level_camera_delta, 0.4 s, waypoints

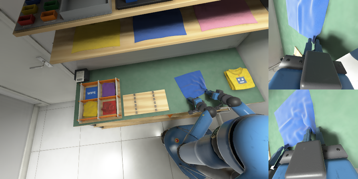R 510 1012 368, -23 75 62, 96 28 3, 20. L 350 1011 308, -23 74 62, 26 67 -70, 14. Base. Camera 1044, -10 92 38, 99 11 0

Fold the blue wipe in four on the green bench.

R508470488498483487505 L502471485493500498511 B500500500
